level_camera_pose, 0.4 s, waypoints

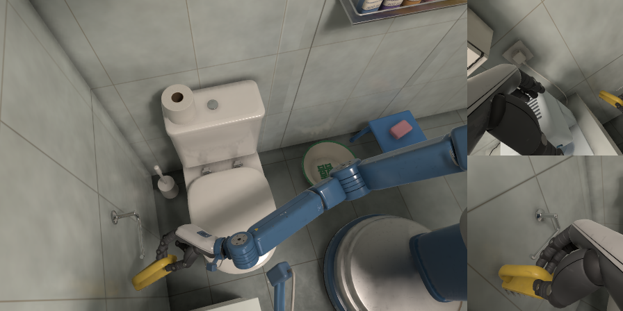R -219 1096 102, -67 58 -46, -56 0 83, 20, tips 21 45 176, 33 87 178, 9 86 177, -15 61 79, -31 59 73. L -42 598 -93, 0 100 0, 97 0 23, 136, tips 22 15 175, 30 -149 177, 6 -149 178, -18 -150 173, -40 -147 146. Camera 1849, 0 92 40, 100 0 0
R445774275433558454444500583020t500500500i500500500m500500500r500500500l500500500 L490649227500600500597500523136t500500500i500500500m500500500r500500500l500500500

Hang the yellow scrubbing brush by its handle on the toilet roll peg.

R443774275433558454444500583005t502527491i499488496m499486494r500501500l501499501
